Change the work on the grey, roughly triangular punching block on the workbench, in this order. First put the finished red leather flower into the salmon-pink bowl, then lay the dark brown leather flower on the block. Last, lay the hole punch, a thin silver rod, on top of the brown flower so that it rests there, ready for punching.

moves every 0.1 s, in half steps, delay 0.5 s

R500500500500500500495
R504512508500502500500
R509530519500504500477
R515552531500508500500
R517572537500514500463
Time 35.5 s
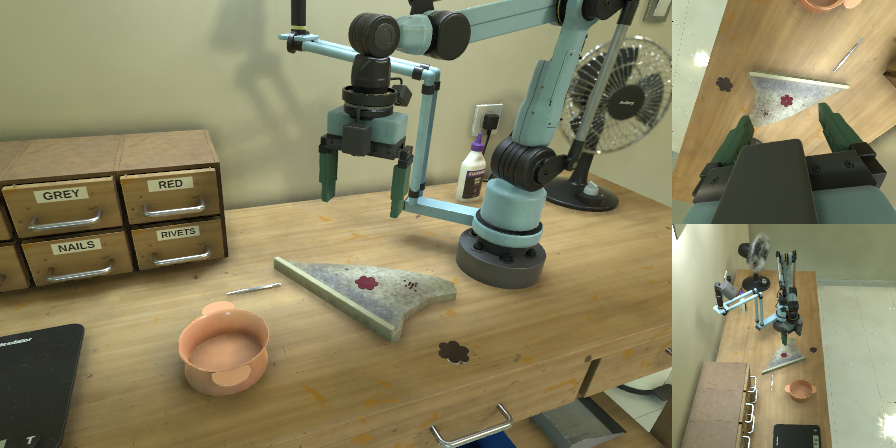C529 R511568387500600500409500542094

R519584539500520500500
R517592537500524500500
R516590529500522500500
R512588521501520498500
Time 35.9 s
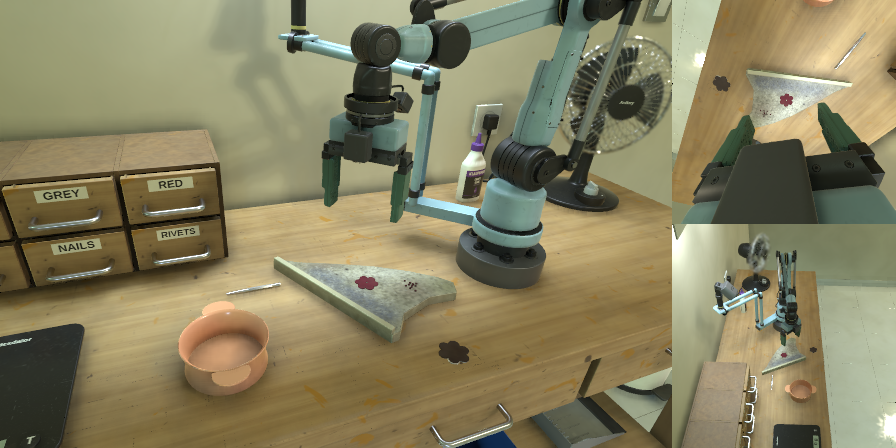C529 R512574390500600500411500545077

R506576512501516498500
R502556507500510500500
R500532503
hold
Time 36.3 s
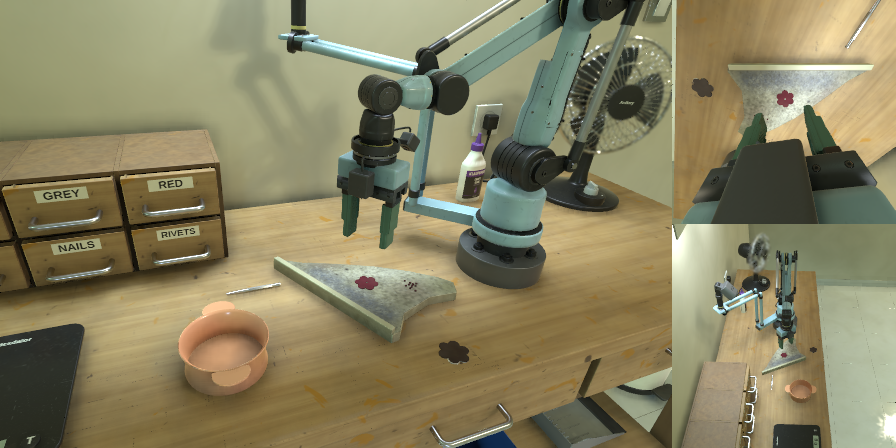C529 R516592398500600500418500557055

hold
hold
R503518500500502500500
R504534501500504500500
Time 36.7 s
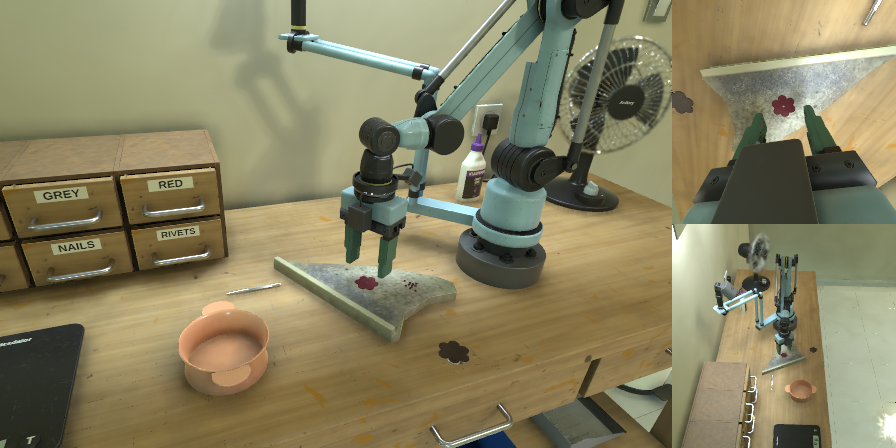C529 R517604399500600500423500564055

R503532502
R502520501
R500512500
R500508500
R500504500
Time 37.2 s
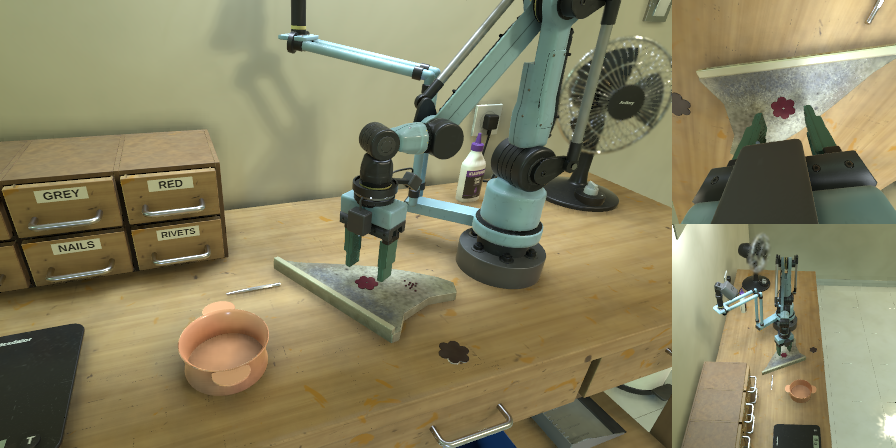C529 R517607399500600500424500564055

hold
R500502500
hold
hold
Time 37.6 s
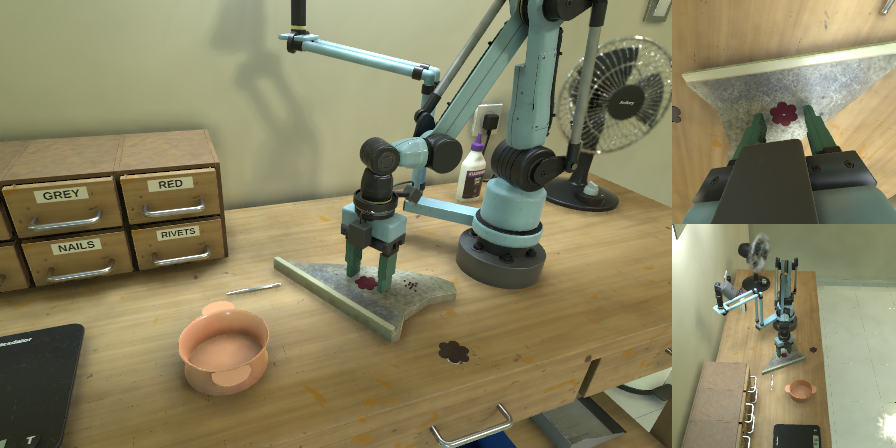C529 R517611400500600500424500565055

R500502500500500500496
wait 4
R500502500500500500496
hold
R500502500500500500496
hold
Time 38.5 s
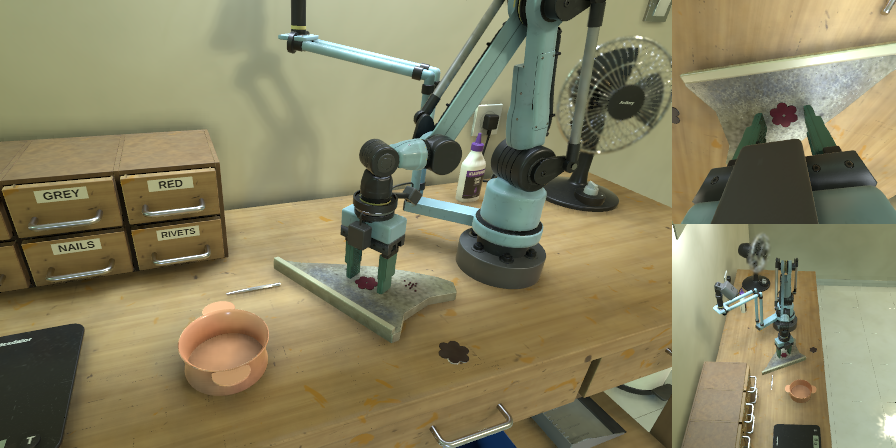C529 R517611400500600500424500565051

R500502500500500500496
hold
R500502500500500500496
hold
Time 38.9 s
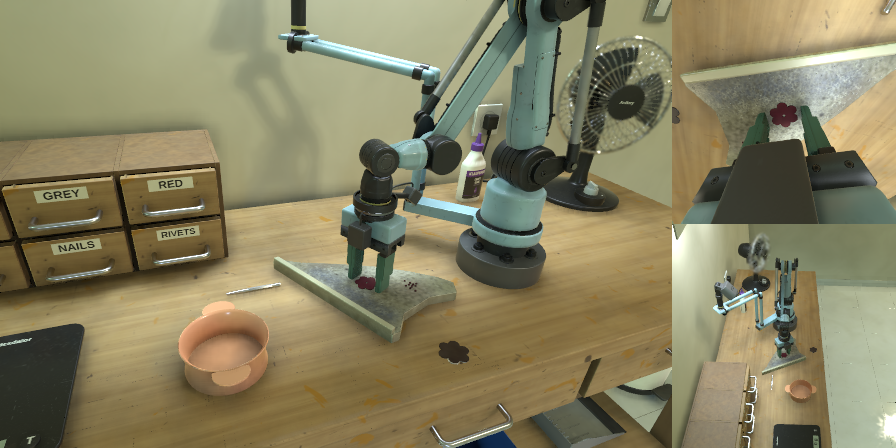C529 R517611400500600500424500565043

hold
hold
R500502500500500500496
hold
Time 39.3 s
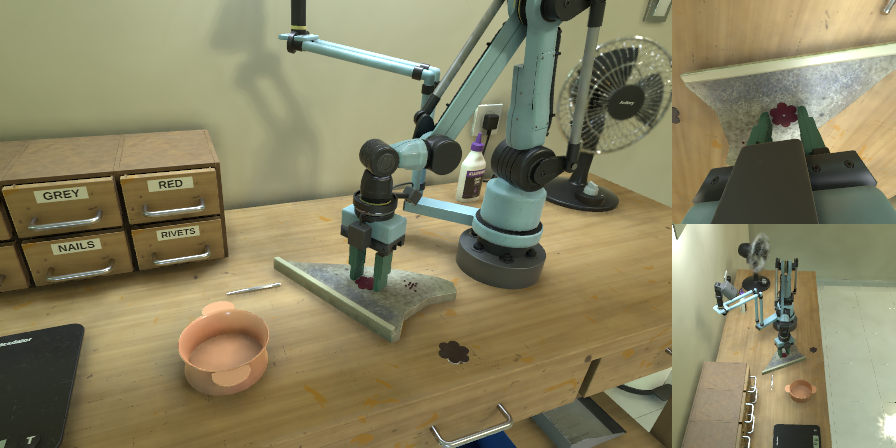C529 R517611400500600500424500565038

hold
R500474500
R495446496
R477428481
R454426461
R433444443
R418468432
R410486427
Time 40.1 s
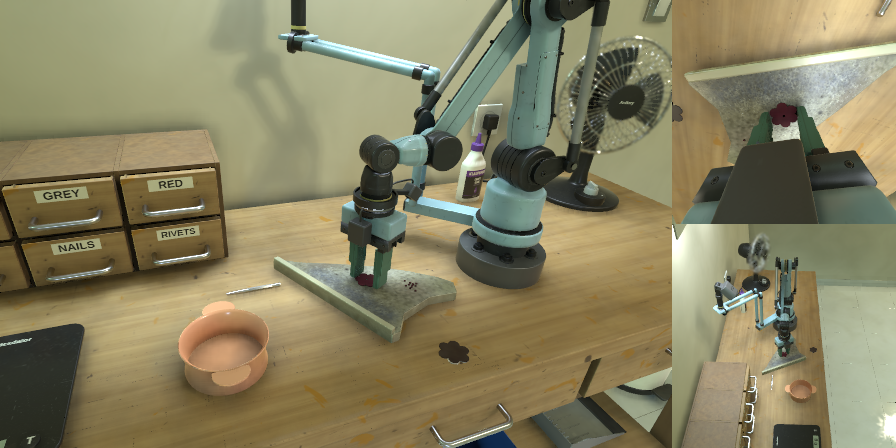C529 R517606399500600500424500565038

R410496427
R411500425
R411500425
R410502427
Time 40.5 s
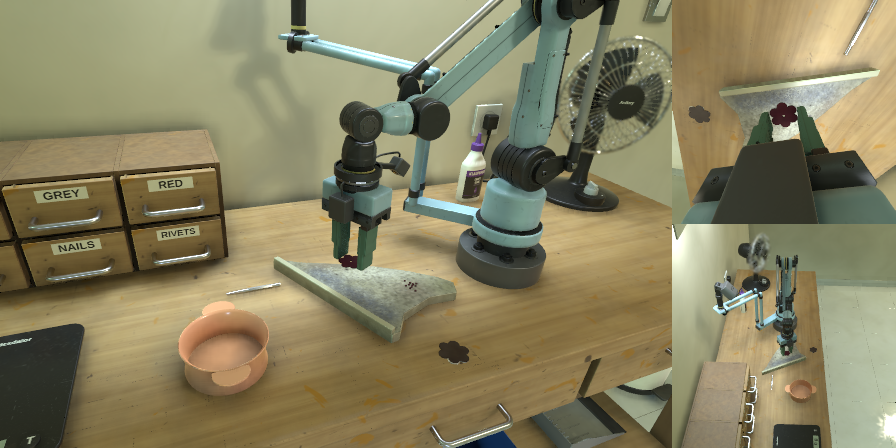C529 R505595389500600500424500565038

R410504427
R412508428
R420512434
R443522453
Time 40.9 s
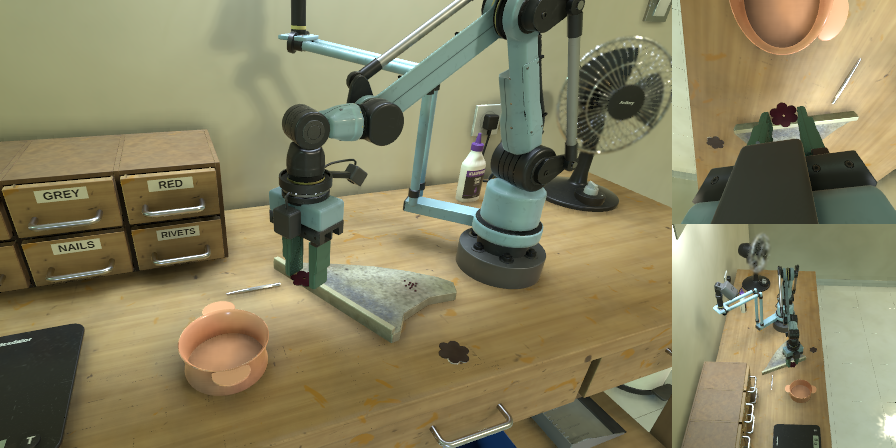C529 R487594374501600500424500565038

R467528474
R487520491
R497508498
hold
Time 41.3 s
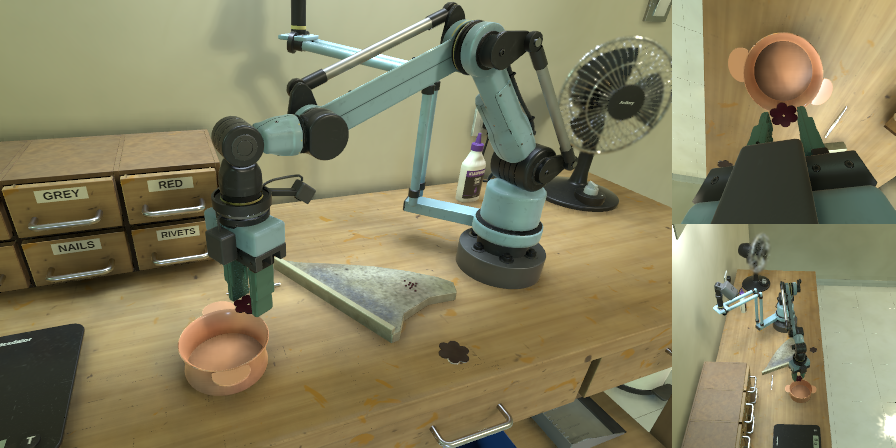C529 R470595360501600500424500565038

R500500500
hold
R500512500
R502536501
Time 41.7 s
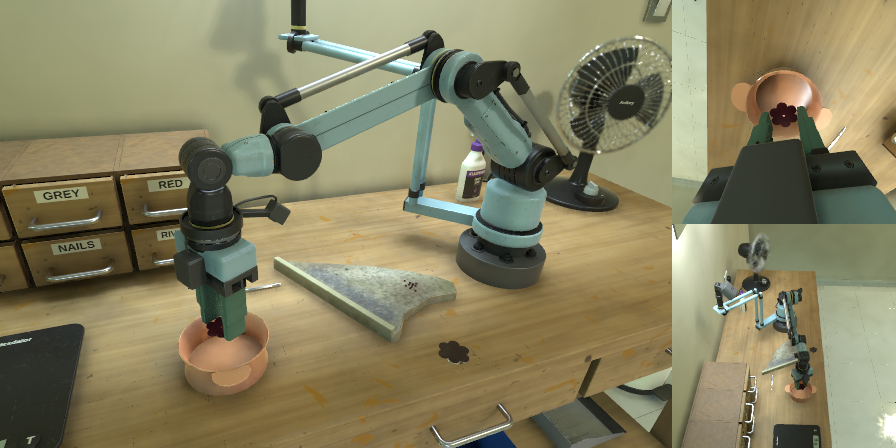C529 R466599356500600500424500565038

R502554501
R502560501
R500552500
R500538500
R500522500500500500511
hold
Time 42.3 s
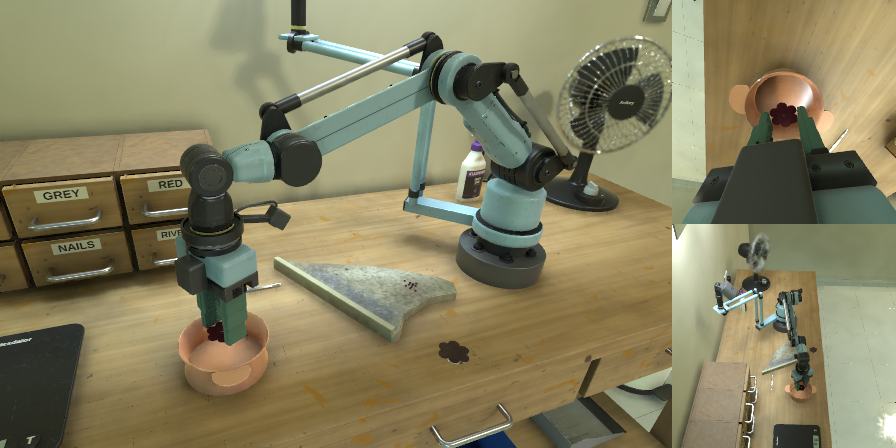C529 R466604357500600500424500565038

hold
hold
hold
hold
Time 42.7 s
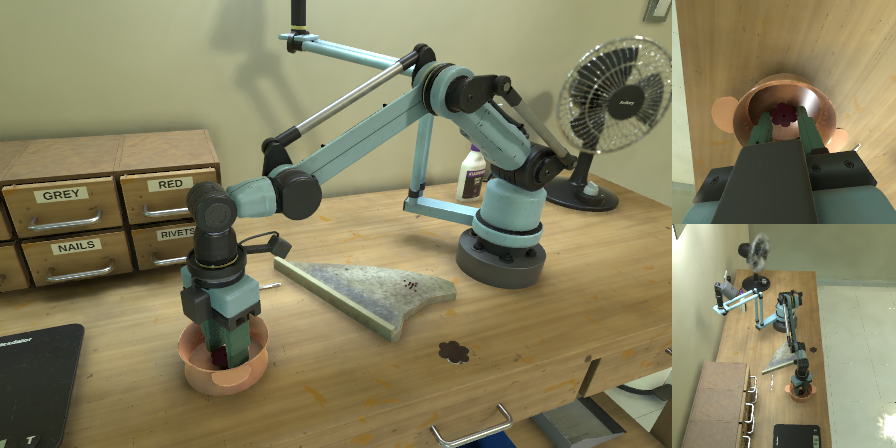C529 R466613357500600500424500565038

hold
hold
R500472500
R503442500
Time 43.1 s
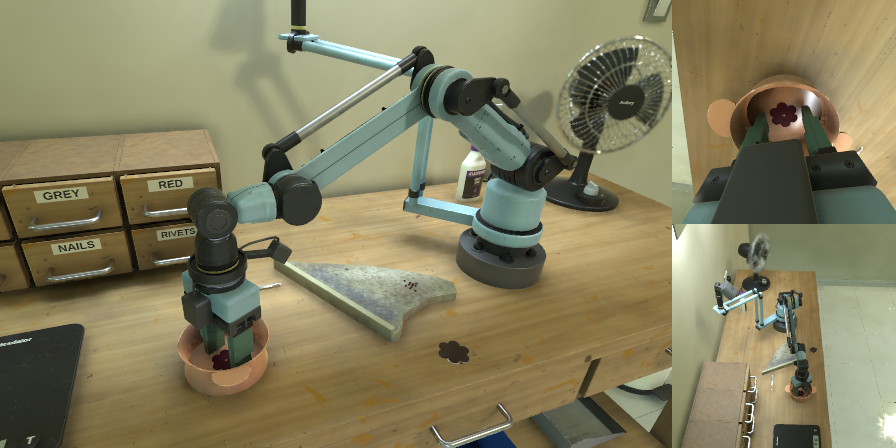C529 R466614357500600500424500565049

R519420501500504500500
R540414502500508500503
R572438506500512500500
R596468508500516500506
R612490510500520500500
R613498511501522498509
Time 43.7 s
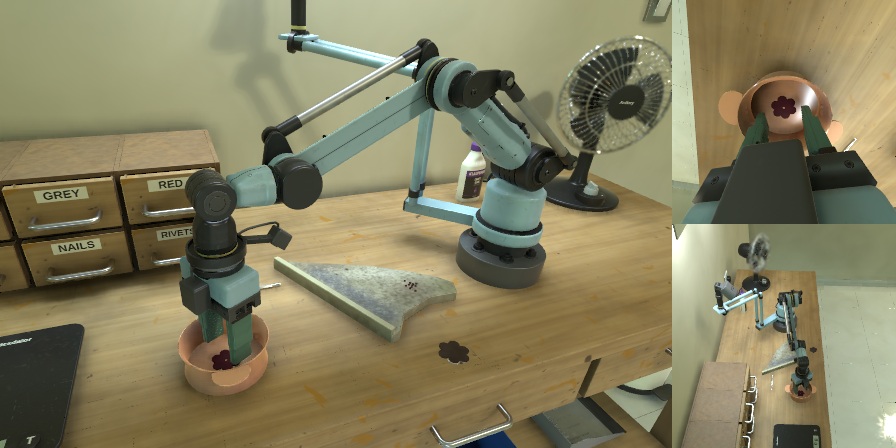C529 R468602357500600500425500566049

R616500511501524498500
R616500511501526498503
R616500511498526499500
R616502511498526499500
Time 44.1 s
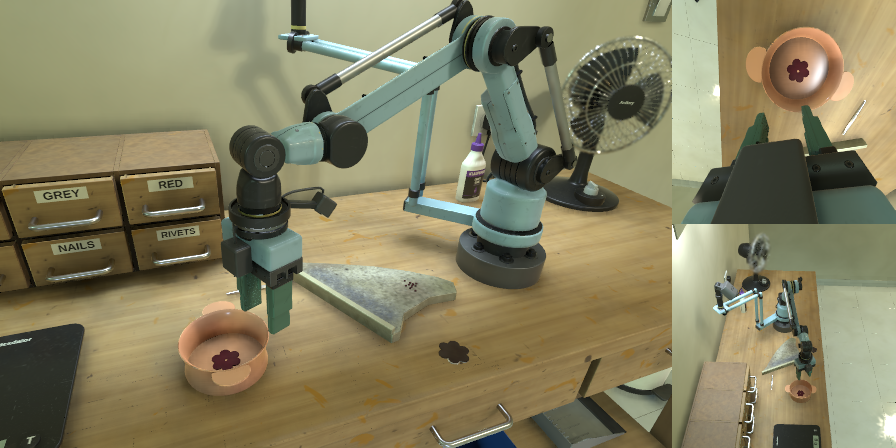C529 R488595359499600500434500575058

R615502510501526498500
R615502510501524498500
R615504510501524498500
R612512510500522497500
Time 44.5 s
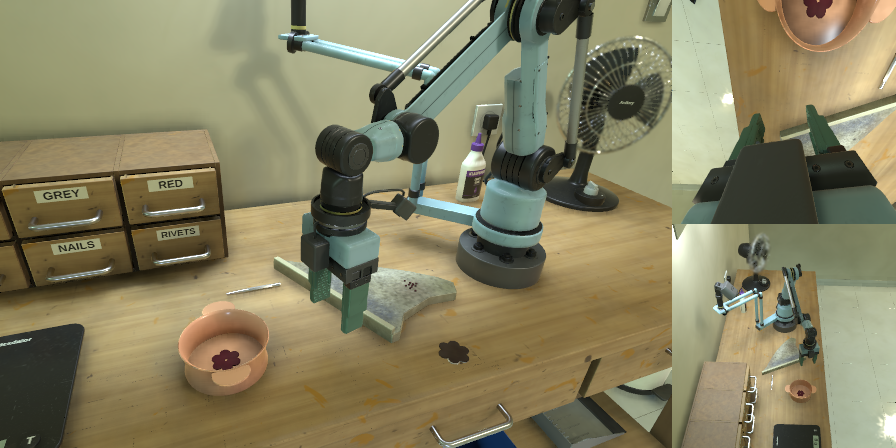C529 R508595361499600500446500584061

R595536510500520497500
R570560506500518500500
R540562502500514500500
R514548501
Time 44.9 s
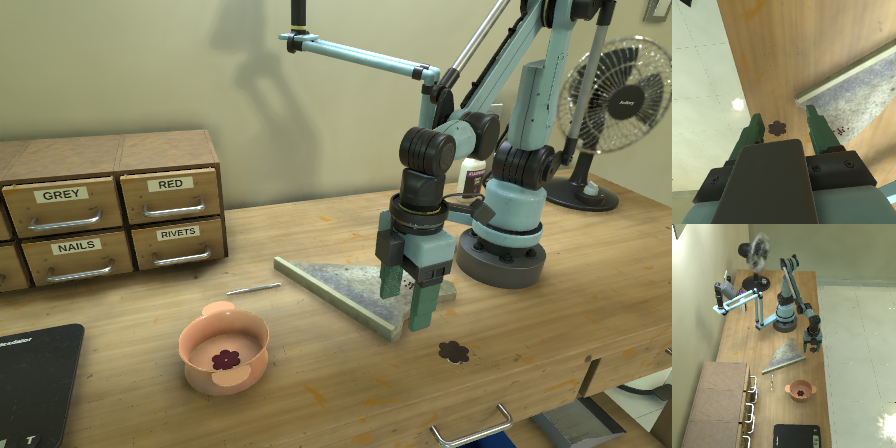C529 R531596363499600500461500592061

R503526500
R500510500
hold
hold
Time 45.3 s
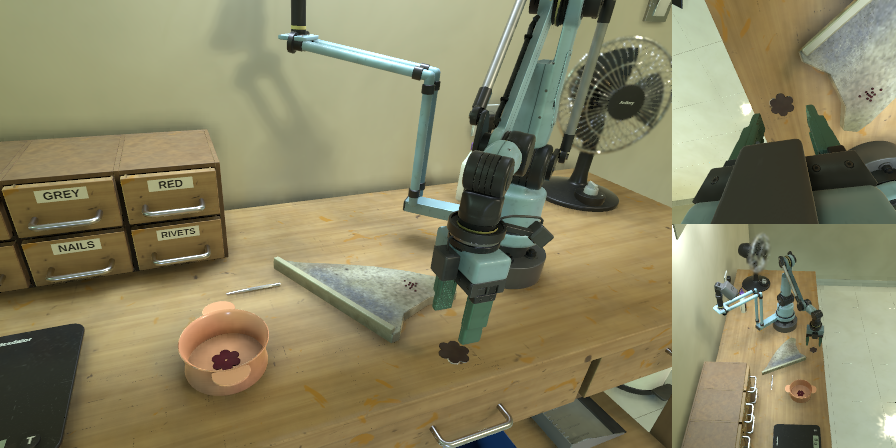C529 R546605365499600500473500596061

R504518498
R508532496
R508532496
R504522498
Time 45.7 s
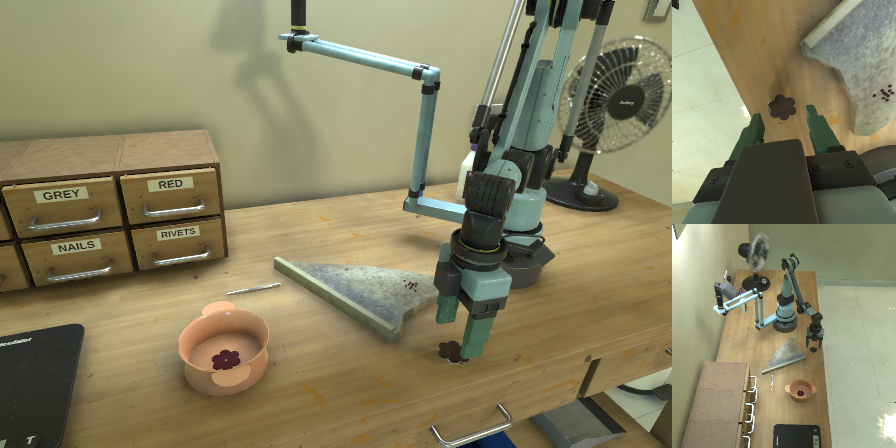C529 R547609365500600500474500596061

R501512498
R500508500
hold
hold
R500502500
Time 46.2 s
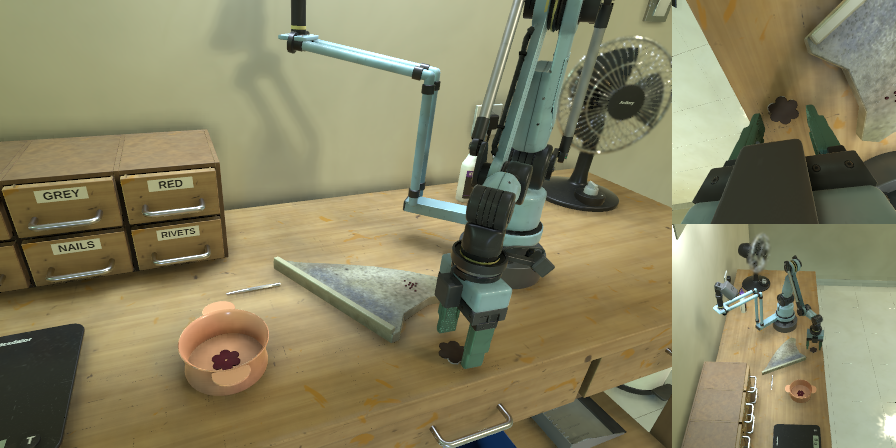C529 R548614364500600500474500596061

hold
hold
R500502500500500500496
hold
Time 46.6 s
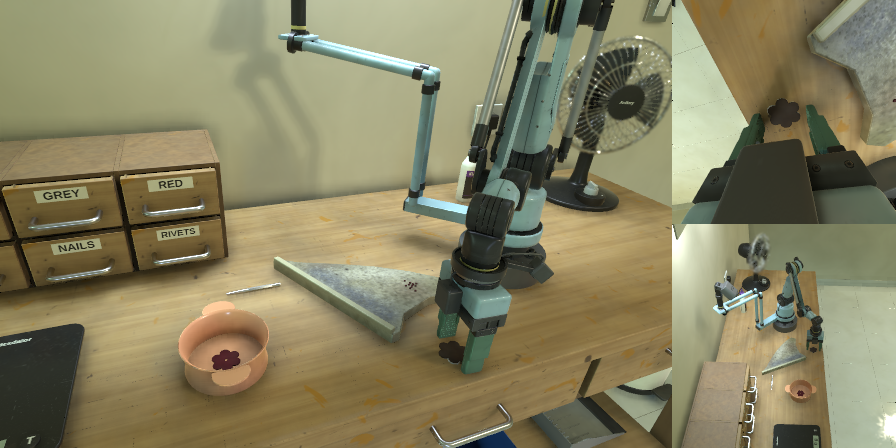C529 R548615364500600500474500596061

hold
R500502500500500500496
R500502500500500500496
R500502500500500500496
R500502500500500500496
R500502500500500500496
R500502500500500500496
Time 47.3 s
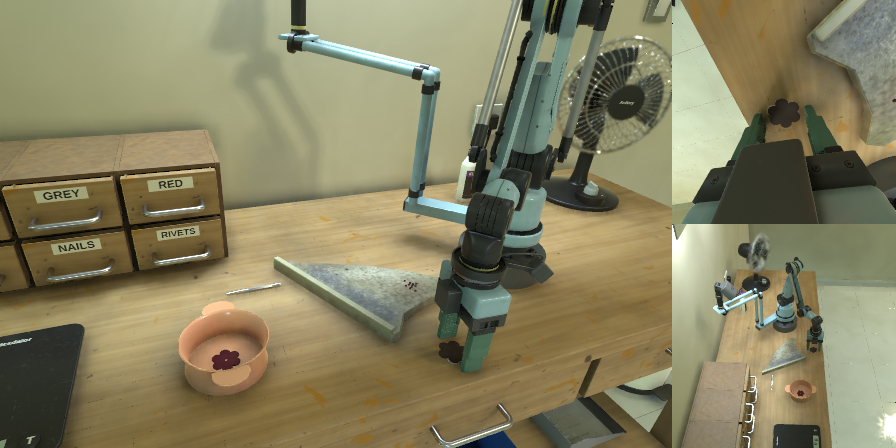C529 R548615364500600500474500596053

R500502500500500500496
R500502500500500500496
hold
R500502500500500500496
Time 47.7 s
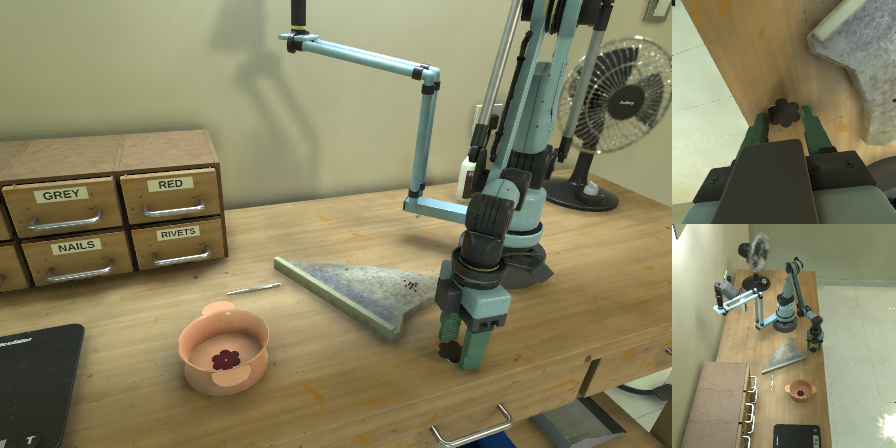C529 R548615364500600500474500596048

hold
hold
R500502500500500500505
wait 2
R499474502
R494444505
R474430528
R453434554
R434452576
R427474586
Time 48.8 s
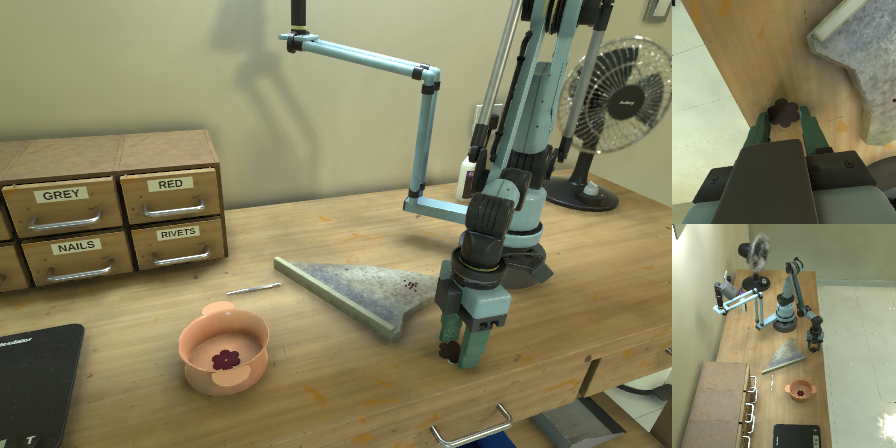C529 R548614364500600500474500596044

R421490591
R420498592
R422506589
R428514581
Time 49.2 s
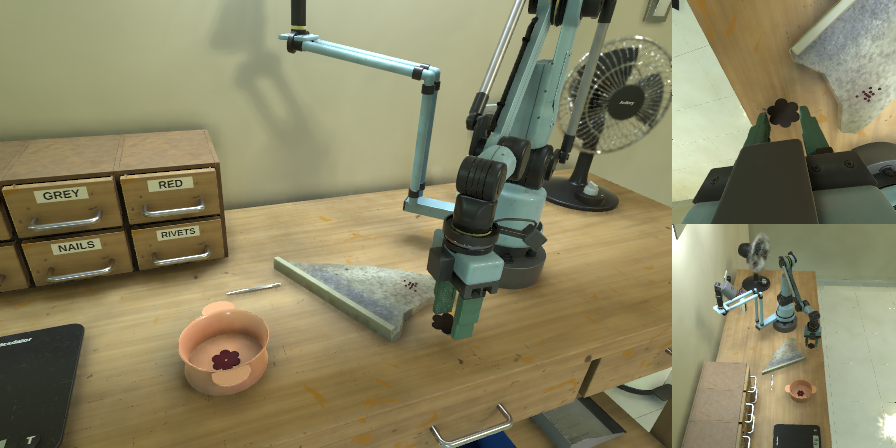C529 R540601373501600499474501596044

R448524561
R471530536
R487522515
hold
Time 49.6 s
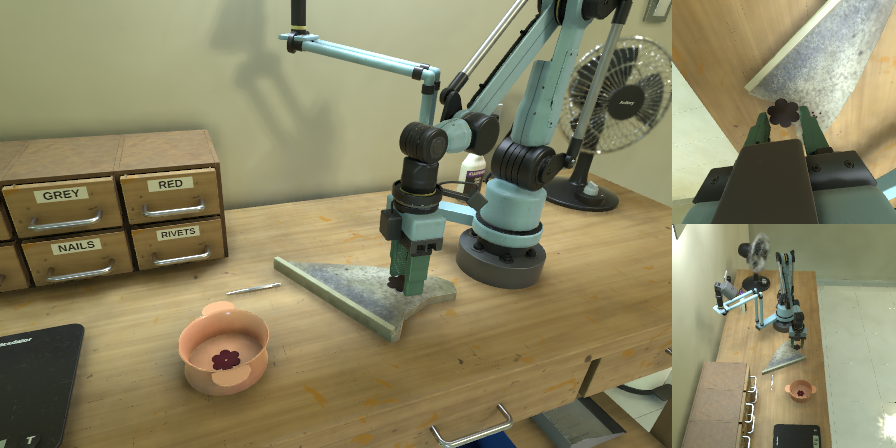C529 R526600389501600499474501596044

R500500500
hold
hold
R500514500
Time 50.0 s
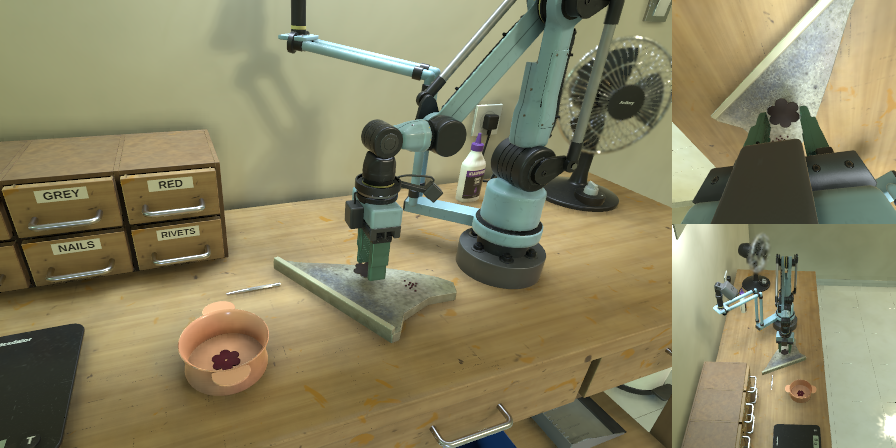C529 R517605399500600500474500596044

R500528500
R500530500
R500520500500500500511
R500510500
